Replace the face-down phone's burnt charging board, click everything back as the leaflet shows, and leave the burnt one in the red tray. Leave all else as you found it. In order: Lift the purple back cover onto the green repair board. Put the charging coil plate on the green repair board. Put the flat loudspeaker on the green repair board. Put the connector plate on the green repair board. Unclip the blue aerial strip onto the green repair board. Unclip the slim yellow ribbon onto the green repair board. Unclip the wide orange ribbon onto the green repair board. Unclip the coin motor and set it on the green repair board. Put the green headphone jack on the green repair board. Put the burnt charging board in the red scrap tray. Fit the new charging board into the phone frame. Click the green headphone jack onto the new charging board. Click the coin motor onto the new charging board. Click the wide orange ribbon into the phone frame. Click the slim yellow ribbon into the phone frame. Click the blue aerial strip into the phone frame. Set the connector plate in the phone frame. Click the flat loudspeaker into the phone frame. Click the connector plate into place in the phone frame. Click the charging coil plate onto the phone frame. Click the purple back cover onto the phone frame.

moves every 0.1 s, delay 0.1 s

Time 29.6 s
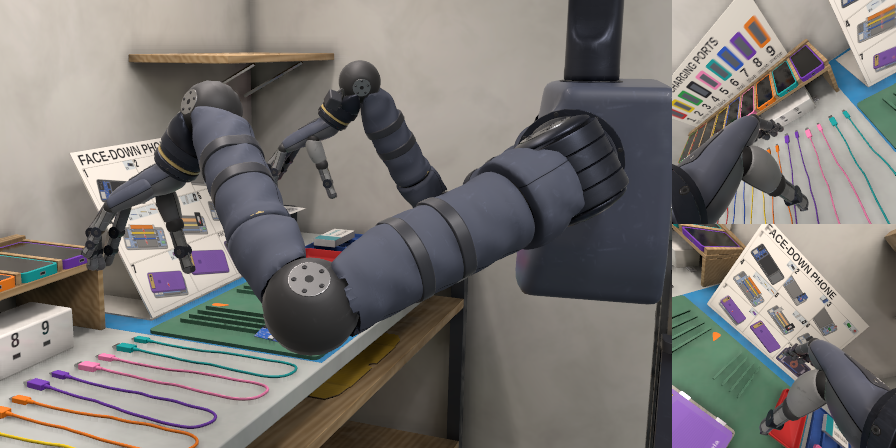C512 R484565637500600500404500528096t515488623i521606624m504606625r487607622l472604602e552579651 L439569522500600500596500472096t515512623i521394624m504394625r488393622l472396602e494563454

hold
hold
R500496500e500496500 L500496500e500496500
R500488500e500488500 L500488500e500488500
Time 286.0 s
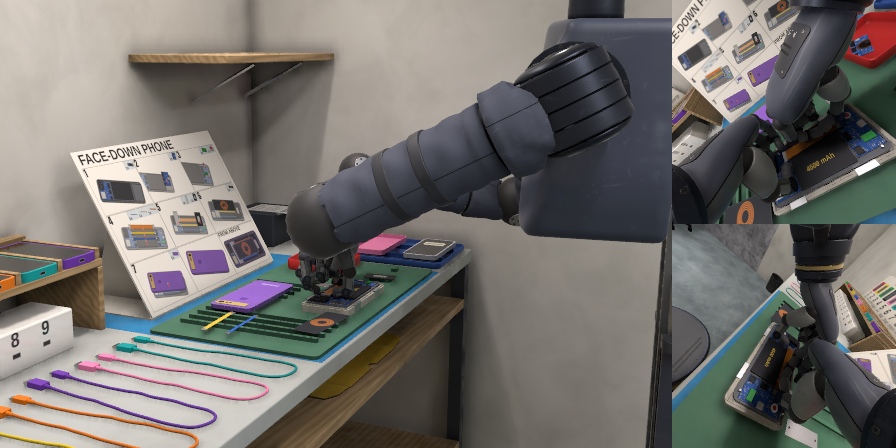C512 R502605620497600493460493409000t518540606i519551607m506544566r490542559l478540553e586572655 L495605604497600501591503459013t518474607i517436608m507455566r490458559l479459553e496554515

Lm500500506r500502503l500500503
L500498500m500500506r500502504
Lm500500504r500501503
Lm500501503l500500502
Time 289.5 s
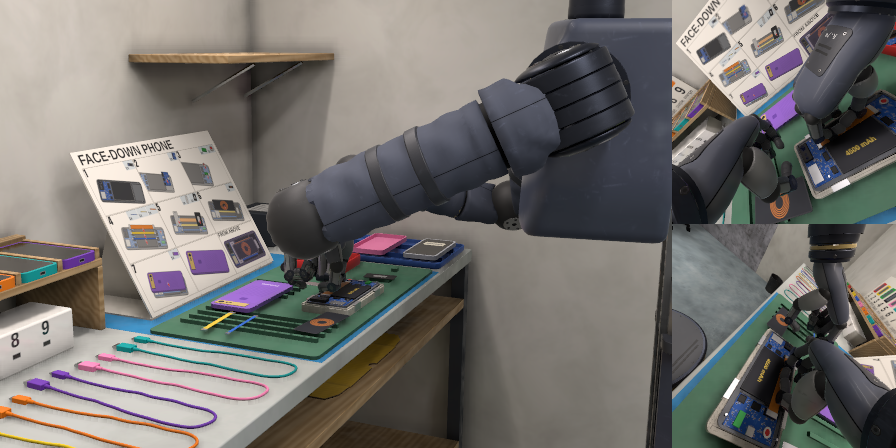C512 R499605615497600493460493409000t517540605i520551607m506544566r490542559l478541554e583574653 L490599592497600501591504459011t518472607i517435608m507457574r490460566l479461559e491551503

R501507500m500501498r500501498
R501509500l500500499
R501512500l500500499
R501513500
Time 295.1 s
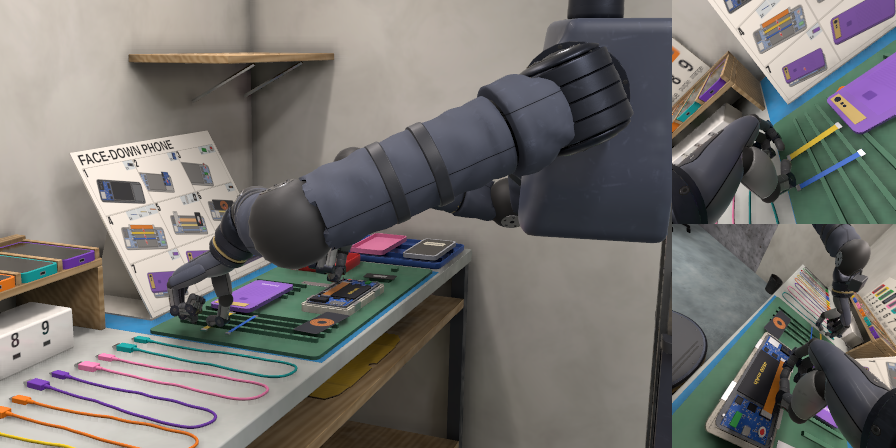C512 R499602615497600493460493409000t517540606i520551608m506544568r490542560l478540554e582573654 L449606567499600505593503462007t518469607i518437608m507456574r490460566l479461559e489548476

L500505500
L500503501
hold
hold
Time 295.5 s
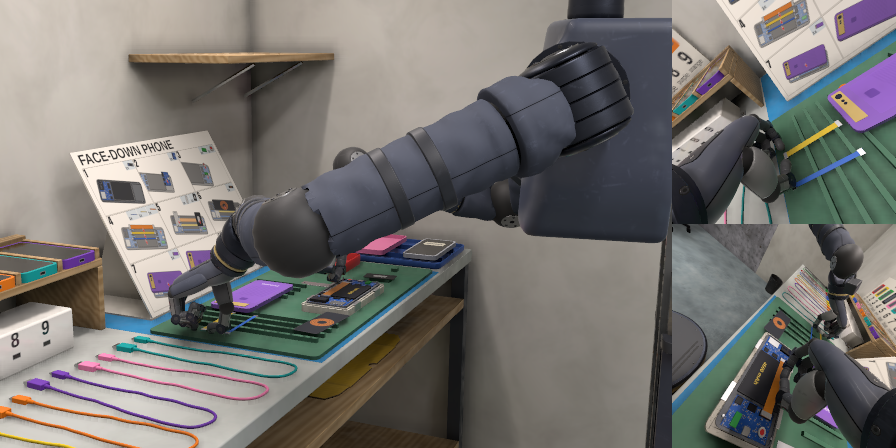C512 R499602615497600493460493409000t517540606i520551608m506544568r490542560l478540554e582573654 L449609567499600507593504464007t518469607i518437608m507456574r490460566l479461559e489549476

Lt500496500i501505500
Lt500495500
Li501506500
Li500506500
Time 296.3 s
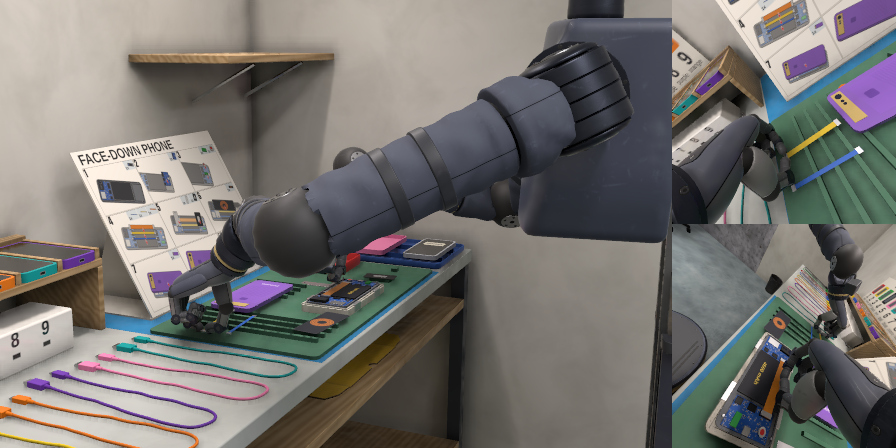C512 R499602615497600493460493409000t517540606i520551608m506544568r490542560l478540554e582573654 L449609567498600507593504464000t518466607i519445608m507456574r490460566l479461559e489549476

Lt500496498i500503498m500500497r500500497l500500497
Lm500500497r500500497
Lm500500497r500500497l500500498
Lm500500497r500500497l500499498
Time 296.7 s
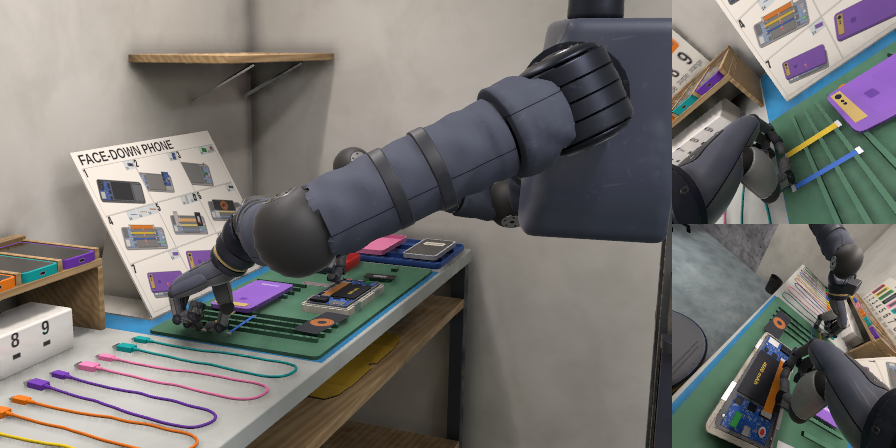C512 R499602615497600493460493409000t517540606i520551608m506544568r490542560l478540554e582573654 L449609567498600507593504464000t518465606i519445608m507456570r490460562l479461556e489549476

Lm500500497l500499498
Rt501501499 L500499500
L500497500m500500498r500499499l500499498
L500494500
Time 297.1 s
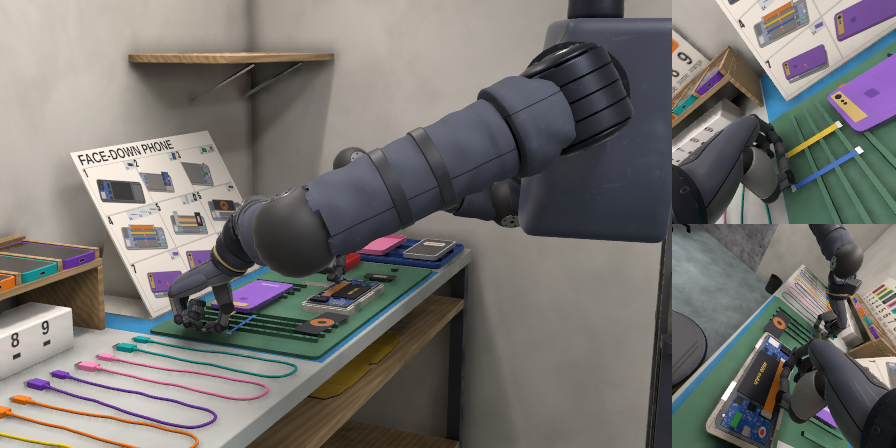C512 R499602615497600493460493409000t517540606i520551608m506544568r490542560l478540554e582573654 L449608567498600507593504464000t518465606i519445608m507456566r490460560l478460554e489549476

Rt500501499 L500493500
L500493499i501504498r499499499
L501493499
L501495500e498495499
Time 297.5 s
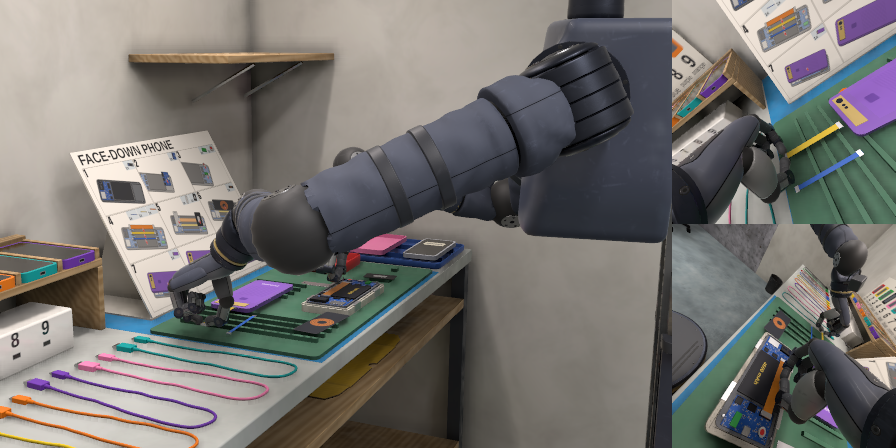C512 R499602615497600493460493409000t517540606i520551608m506544568r490542560l478540554e582573654 L449606567498600507593504464000t518465606i519445608m507456566r490459559l478459553e489548476

hold
hold
L500500500
hold
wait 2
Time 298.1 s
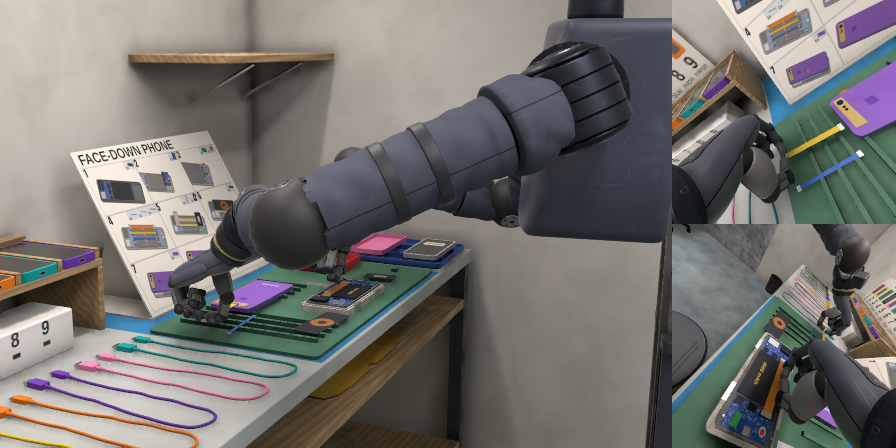C512 R499602615497600493460493409000t517540606i520551608m506544568r490542560l478540554e582573654 L449605567498600507593504464000t518465606i519445608m507456566r490458558l478459553e488547475

R514498516t501502499 L500489500
R527497532e531490514 L501480501
R531496537 L507479505
R526498530 L516487510
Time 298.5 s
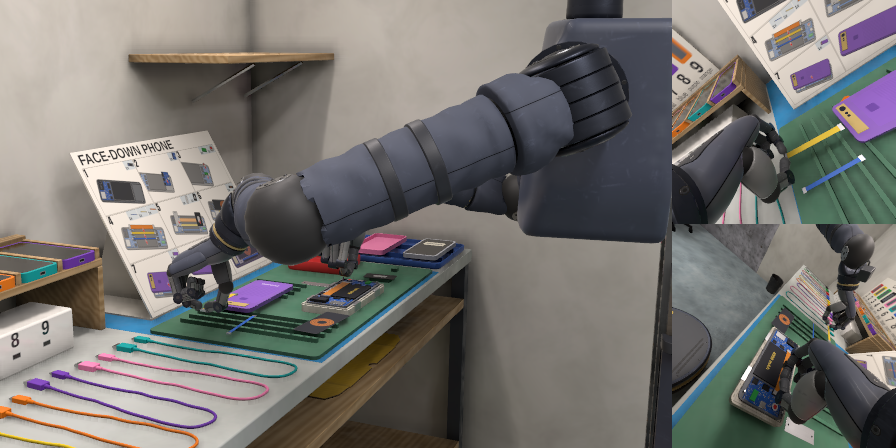C512 R506601623497600493460493409000t517540606i520551608m506544568r490542560l478540554e589571657 L449600567498600507593504464000t518465606i519445608m507456566r490458558l478459553e488545475

R514499517500500500500 L527494519499500500500
R504500505 L537499526e499504525
L542501529498500500500
L543500530
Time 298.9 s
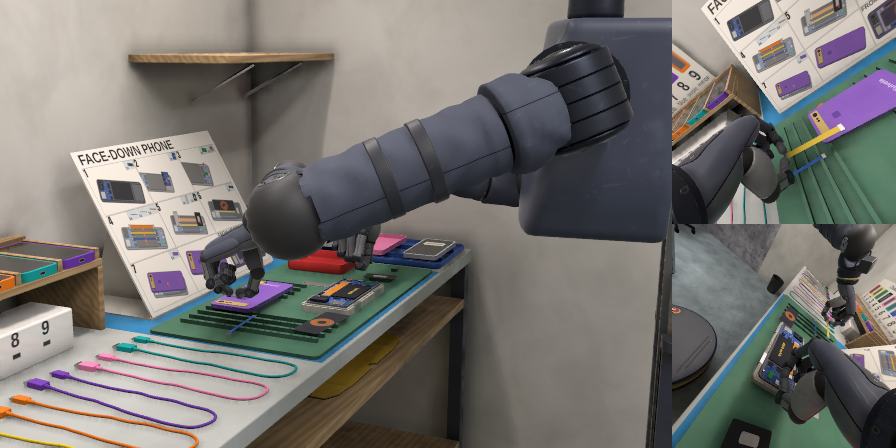C512 R511600629497600493460493409000t517540606i520551608m506544568r490542560l478540554e597567660 L464597577498600505593504464000t517465606i519445608m507456566r490458558l478459553e487546484

L544500530498501501500
L544500530e505507537
L543500529e506505538
L542500529499500500500
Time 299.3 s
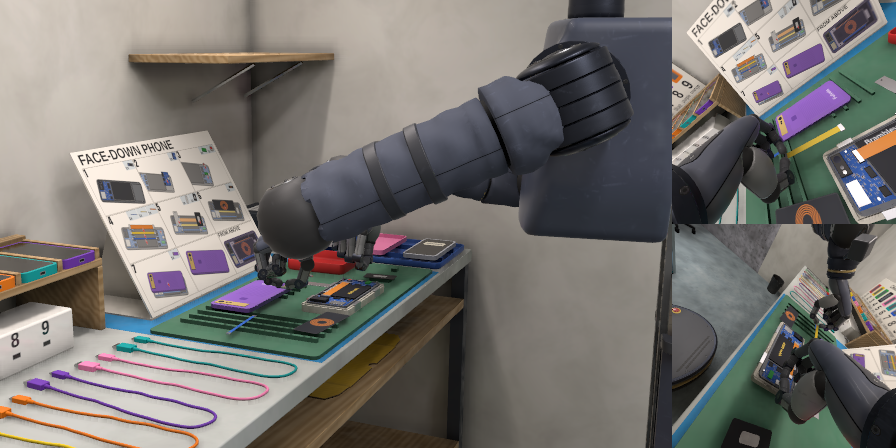C512 R512600629497600493460493409000t517540606i520551608m506544568r490542560l478540554e597567660 L481597589497600504593504463000t517465606i519445608m507456566r490458558l478459553e489549496

L540503528498500500500
Ri499498499 L536506525498500501500
L526510517
Ri500498499 L516512510
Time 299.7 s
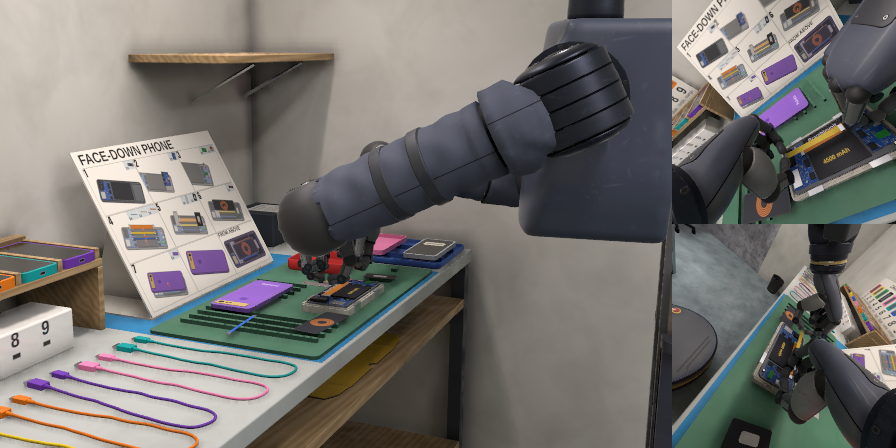C512 R512600629497600493460493409000t517540606i519551608m506544568r490542560l478540554e596567660 L497599600496600501593504463000t517465606i519445608m507456565r490458558l478459553e494552512

L507510505
L502508501
L500507500
L500507500
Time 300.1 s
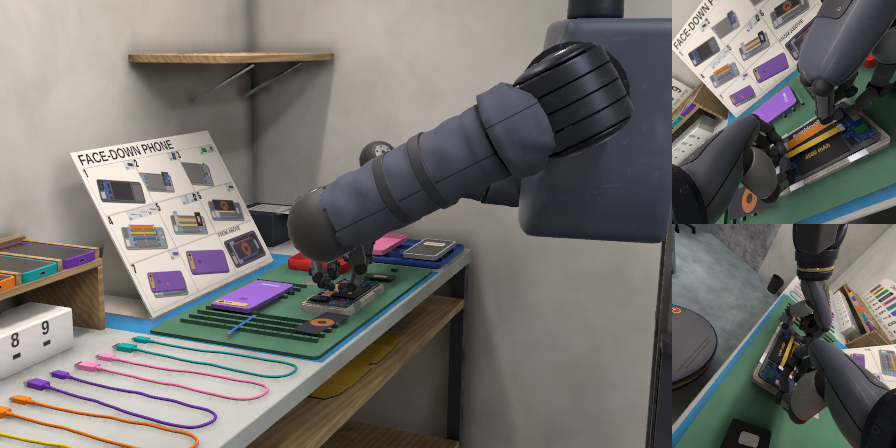C512 R512600629497600493460493409000t517540606i520551608m506544568r490542560l478540554e596567660 L499604602496600501593504463000t517465606i519445608m507456565r490458558l478459553e497555515

L500506500
L500504500
L500502499
L500502499
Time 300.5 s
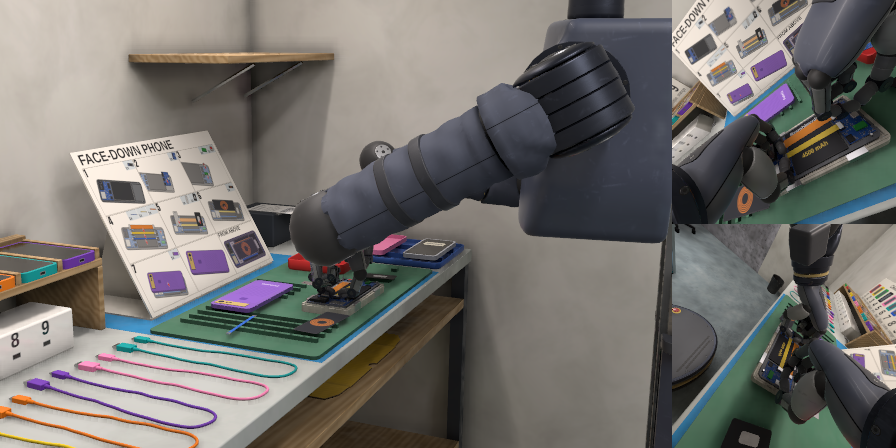C512 R512600629497600493460493409000t517540606i520551608m506544568r490542560l478540554e596567660 L499605602496600502593504463000t518465606i519445608m507456565r490458558l478459553e497556515

hold
hold
hold
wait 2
R496502493
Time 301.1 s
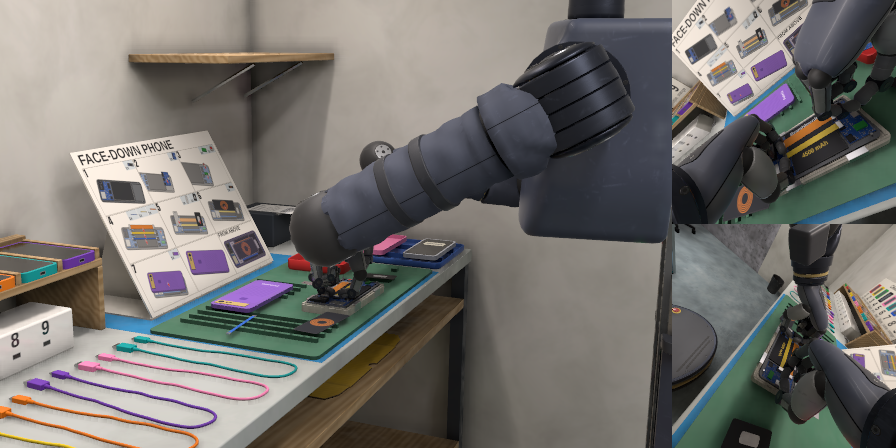C512 R512600629497600493460493409000t517540606i520551608m506544568r490542560l478540554e596567660 L499605602496600502593504463000t518465606i519445608m507456565r490458558l478459553e497556515

R492504484
R490505478
R490506478i500499499
R492506483
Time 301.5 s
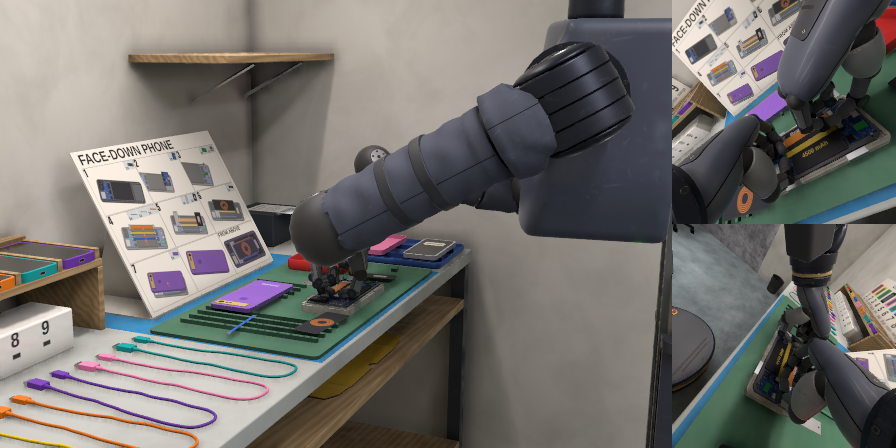C512 R508602621497600493460493409000t517540606i520551607m506544568r490542560l478540554e592571657 L499605602496600502593504463000t518466606i519445608m507456565r490458558l478459553e497556515

R495506489
R498505494
R500504498
R500504500
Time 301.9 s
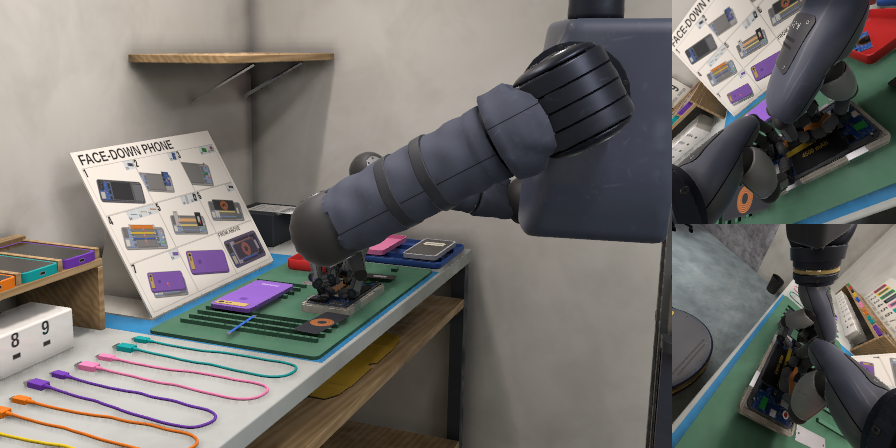C512 R507604618497600493460493409000t517540605i519551607m506544568r490542560l478540554e591572656 L499605602496600502593504463000t518465606i519445608m507456565r490458558l478459553e497556515

hold
R500502500
Rt500503499i500497499l501501500
Rm500500499r500500499l501501499
Rm500500498r500500498
Lt500498499i500503499
Rt501504499i501496499l500500499 Lt500499500i500501500
Rm500500499 Lt500501500i500499500
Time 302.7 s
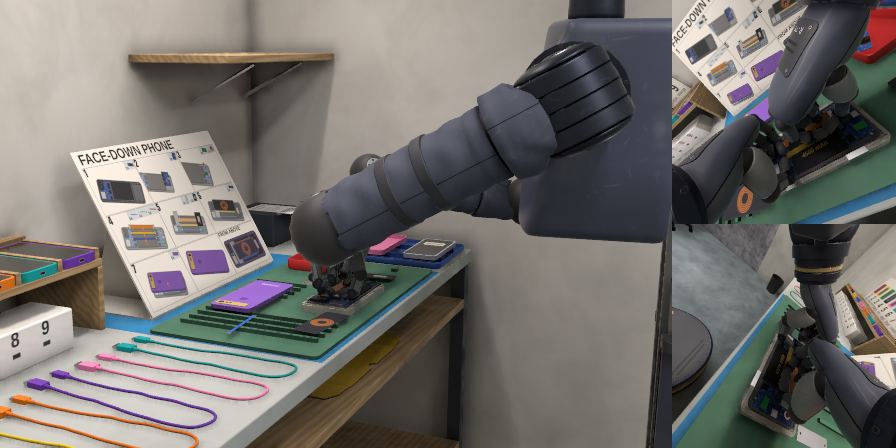C512 R507605618497600493460493409000t517540606i519551607m507544566r490542559l479541553e591572656 L500605602496600502593504463000t517466606i519445608m507456565r490458558l478459553e497556515

Lt500502500i500498500
Lt500504500i500496500
Li499495501
Lt500501500
